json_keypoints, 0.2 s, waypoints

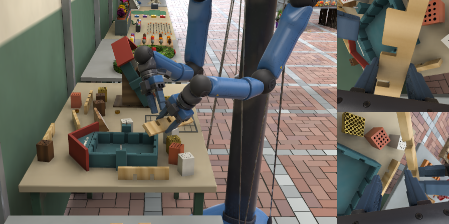R 445 -209 225, 28 47 -84, 20 82 53, 42. L 519 -141 203, -6 -62 -78, 22 75 -62, 49. Base. Camera 1761 509 797, -83 -43 -36, -46 89 2
{"right": {"points": [412.1, -265.4, 326.0, 438.9, -234.9, 208.9, 451.7, -183.6, 241.7]}, "left": {"points": [525.4, -66.7, 297.0, 526.2, -115.4, 182.0, 511.0, -167.6, 224.7]}, "base": [0.0, 0.0, 0.000]}

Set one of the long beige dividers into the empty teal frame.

{"right": {"points": [415.8, -261.7, 330.6, 452.6, -212.8, 222.8, 461.5, -167.4, 264.4]}, "left": {"points": [551.0, -74.5, 301.7, 547.8, -138.4, 196.0, 528.2, -176.9, 236.4]}, "base": [-0.2, 0.1, 0.000]}
